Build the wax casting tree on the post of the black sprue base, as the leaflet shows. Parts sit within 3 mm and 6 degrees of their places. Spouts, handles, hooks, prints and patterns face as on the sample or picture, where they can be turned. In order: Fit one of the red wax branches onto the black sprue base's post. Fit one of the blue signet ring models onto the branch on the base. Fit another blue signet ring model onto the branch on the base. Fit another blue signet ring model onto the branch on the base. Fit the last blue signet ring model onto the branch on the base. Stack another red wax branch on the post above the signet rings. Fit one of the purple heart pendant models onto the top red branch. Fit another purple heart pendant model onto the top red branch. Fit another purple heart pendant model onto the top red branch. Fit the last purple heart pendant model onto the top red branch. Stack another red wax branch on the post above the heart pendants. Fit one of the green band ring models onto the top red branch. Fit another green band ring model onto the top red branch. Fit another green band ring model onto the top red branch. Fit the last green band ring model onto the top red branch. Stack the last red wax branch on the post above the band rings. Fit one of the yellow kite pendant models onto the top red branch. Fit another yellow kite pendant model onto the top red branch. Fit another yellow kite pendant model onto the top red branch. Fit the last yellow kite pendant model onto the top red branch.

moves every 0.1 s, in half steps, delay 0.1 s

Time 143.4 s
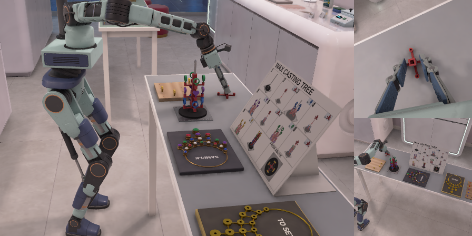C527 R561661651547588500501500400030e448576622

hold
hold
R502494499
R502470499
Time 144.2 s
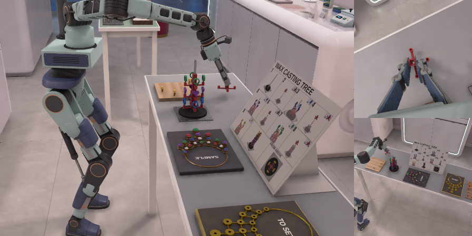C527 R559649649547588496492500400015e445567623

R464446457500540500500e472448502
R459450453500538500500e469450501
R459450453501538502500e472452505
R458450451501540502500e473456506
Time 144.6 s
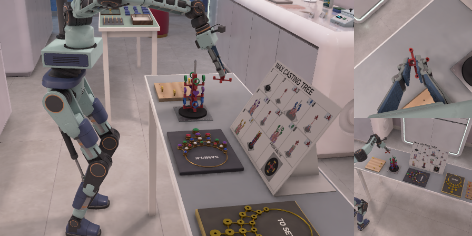C527 R552639641545588485468500405015e440558623

R457452454498538501500e474458508
R457452454498538501500
R459450453500540500500
R460448455501540502500
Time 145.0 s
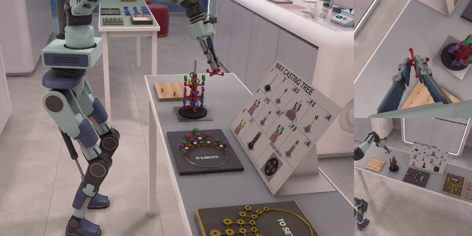C527 R543628631539588472442500419015e434549625

R463446455499538503500
R464444454498540501500e487472516
R464444454500540500500e489478512
R466444450500540500500
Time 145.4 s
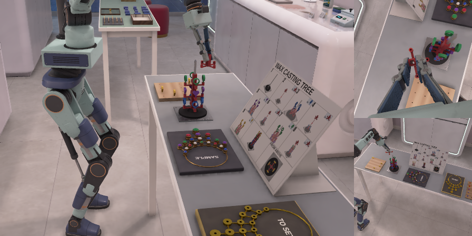C527 R534615620527588462418500442015e429540628

R468448449500538500500
R469456446498538501500
R467466440498538501500
R470482445500534500500e503502501
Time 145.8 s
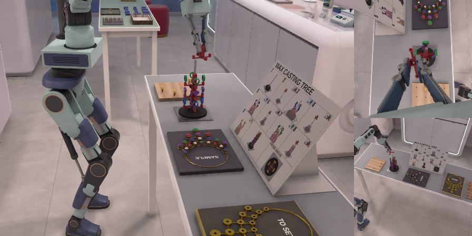C527 R526604609515588455405500468015e429536632

R476496454500526500500e503508493
R485502471498514501500
hold
hold
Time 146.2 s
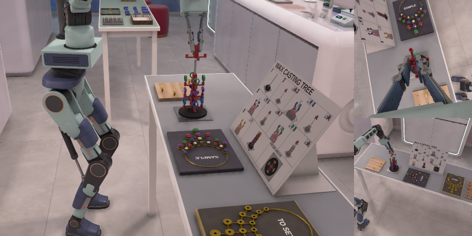C527 R522603600508588454401500483015e429537631

R500500500500500500500
R500504500
R500518500
R500534500503500501500
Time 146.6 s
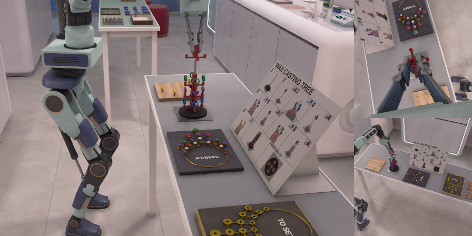C527 R522603600508588454401500484015e429537631

R500536500
R500532500
R500542500e504518488
R500552500e504522485
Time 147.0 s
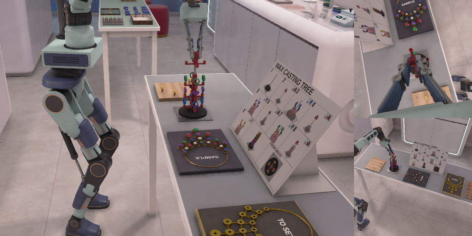C527 R522610601507589455401500484015e430539629

R502542499
R500520500
R500508500
hold
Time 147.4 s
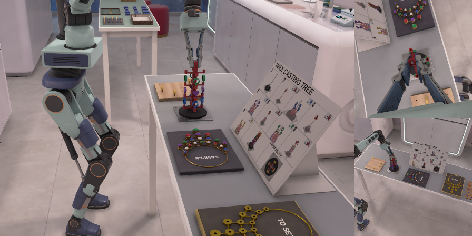C527 R522618601507589454401500484015e430542627

hold
hold
R500500500500500500514
hold
hold
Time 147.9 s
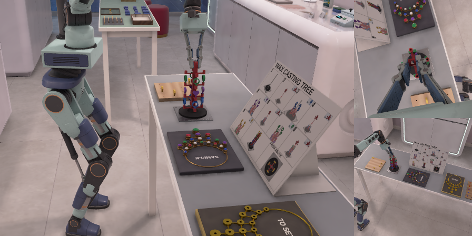C527 R522619601507589455401500484016e430542627

hold
hold
R499496503
R497470514
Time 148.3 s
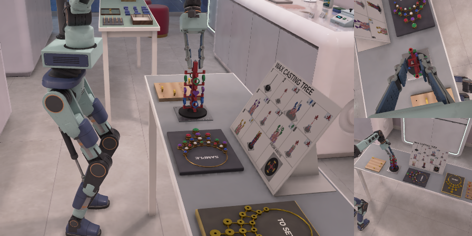C527 R522619601507589455401500484029e430542627

R494452531500500500491
R485478549503500501500e490480509
R475522563507500503500e487492499
R470550563509500503500e489500495
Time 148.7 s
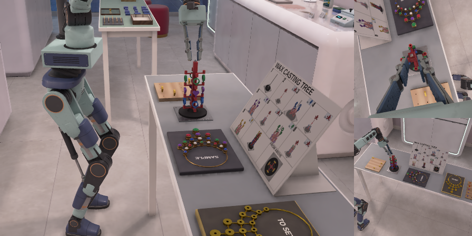C527 R520613609507589456401500484020e428538629

R470560563510500501500e493504493
R469566562510502501500e495510489
R470570556511502502500
R469572555511500502500
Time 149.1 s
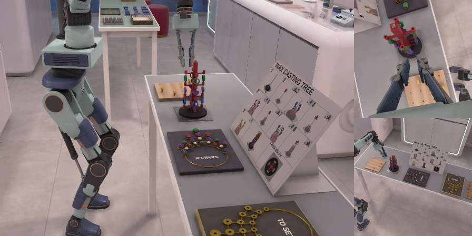C527 R513627622507592462401500484020e427539628

R469572555511500502500e504518488
R469570555509500503500e507522486
R473570552508500502500e510524486
R477566544510500501500
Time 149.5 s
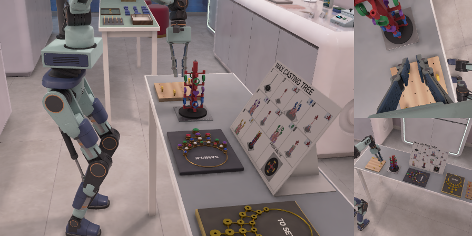C527 R507642634505595468401500484020e428543625

R479564533508500502500
R491556511506500501500
R499546496e510528486
R501536490
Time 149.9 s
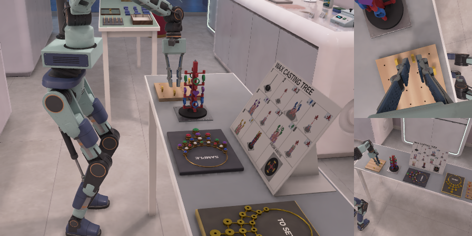C527 R504654640505596472401500484020e431547624

R500524493
R502510496
R502502499
hold
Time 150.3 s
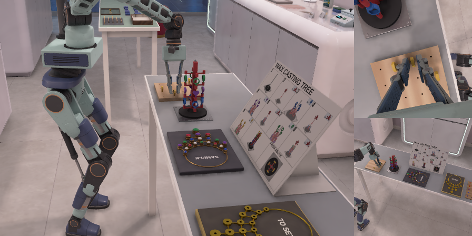C527 R504660638505596473401500484020e432551622

hold
R500500500500500500488
hold
hold
hold
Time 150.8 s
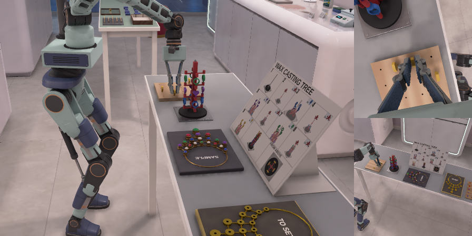C527 R504660638505596473401500484007e432551622

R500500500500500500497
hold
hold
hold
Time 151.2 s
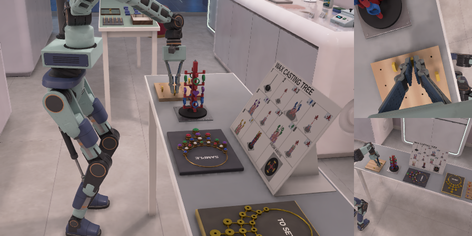C527 R504660638505596473401500484006e432551622

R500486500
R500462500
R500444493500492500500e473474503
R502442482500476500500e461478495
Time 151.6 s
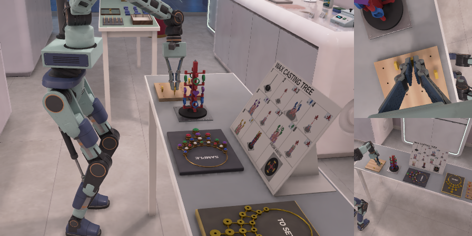C527 R504653638505596473402500482007e429547623

R503446469500466500500e452482489
R505454461500462500507e451490487
R505456453500462500500e449496486
R505458451500462500500e450500483
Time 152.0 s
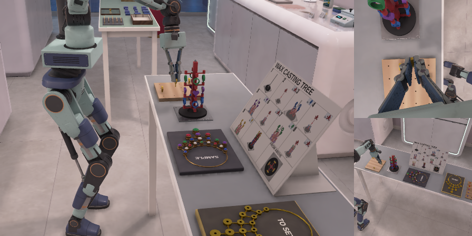C527 R505642629512596476410500456007e418544620

R504458452500462500500e453502484
R502458453500462500500e454504485
R500456454499462498500e454506485
R500456454499460498500e458510485
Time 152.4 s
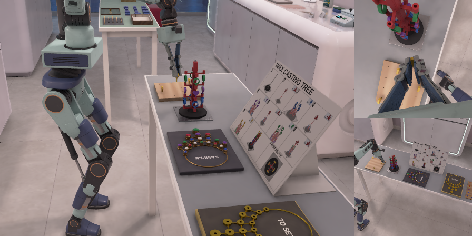C527 R505632619519596480426501433007e408545617

R500456457500462500500e467514486
R501454456498462501500e469516487
R501454456498462501500
R503454454500462500500
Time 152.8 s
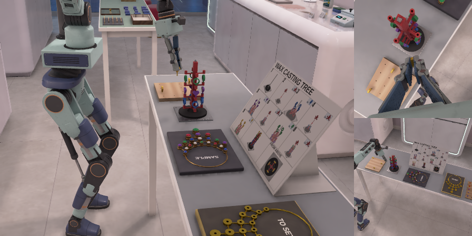C527 R505622609524596486448500414007e401548614

R508458454500462500500
R512462453500462500500
R521466452500460500500
R527474450498462501500e533532488
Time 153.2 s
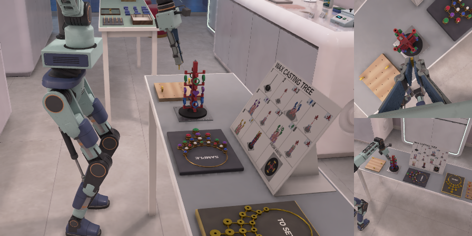C527 R507614600527596493471501404007e400552612

R538484453497462499500
R548494460499462498500
R554504473499462498500
R558510490497464499500
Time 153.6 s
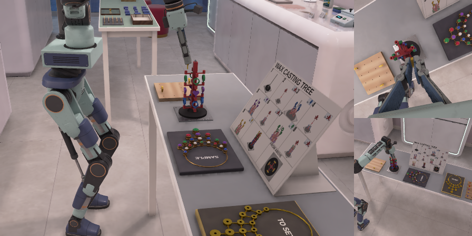C527 R515612591528596502500502400007e410559610

R544512501497474499500
R521510503497486499500
R503506501
hold
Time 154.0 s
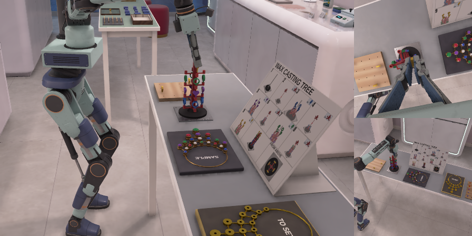C527 R523614590527596505517500401007e422563612

R500500500
hold
hold
R500502500
R500504500502500499500
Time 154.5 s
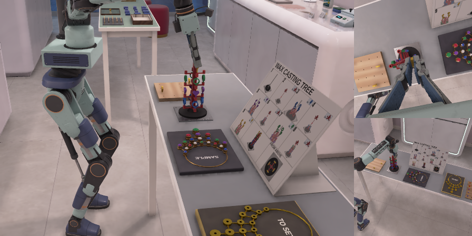C527 R523614590527596505516500401007e421563612

R500506500
R500508500
R500512500
R500512500
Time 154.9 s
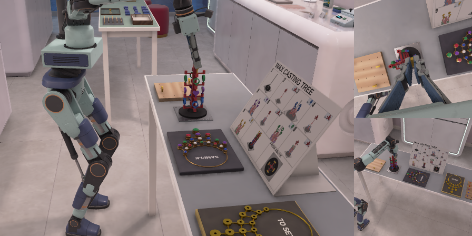C527 R523616590528596505517501401007e421564611

R500508500
hold
hold
hold
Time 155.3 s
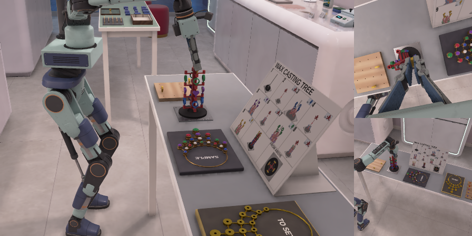C527 R523617590528596505516501401007e420564611

R500500500500500500510
R500500500500500500508
hold
hold
hold
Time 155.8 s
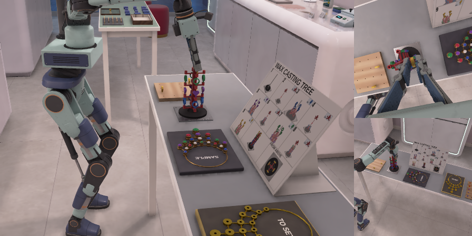C527 R523617590528596505516501401015e420564611

hold
hold
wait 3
R497492499e499504498
R494482499
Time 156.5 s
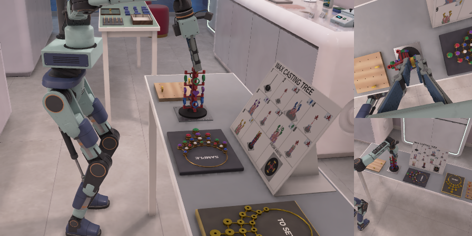C527 R523617590528596505517501401015e420564611

R491468497
R487458502500502500500
R483454526500516500500
R483458550500528500500
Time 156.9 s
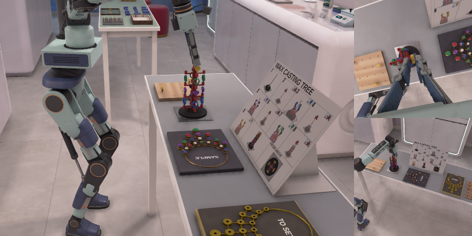C527 R521611590528596505516501401015e419562611

R483478572500536500500e462460509
R487500584500538500506e470466508
R492516588501538502500e480466513
R495524583501538502500e494466516
